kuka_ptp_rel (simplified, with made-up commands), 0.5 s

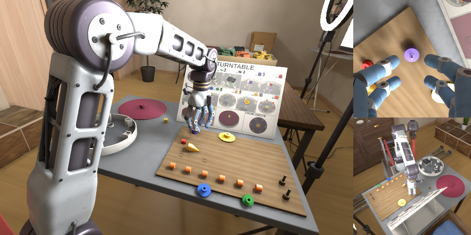R joints 5 14 94 -4 72 11, 802 -65 813, -1 -6 -100, 97 -26 1, 35, tips 18 -26 147, 18 26 147, -18 26 147, -18 -26 147. Torso joints 62. Base. Camera 246 -306 1168, 75 47 -48, 55 -83 5

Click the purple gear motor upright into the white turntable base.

PTP_REL {A1 0.12, A2 0.66, A3 2.67, A4 -0.08, A5 -3.34, A6 0.12}
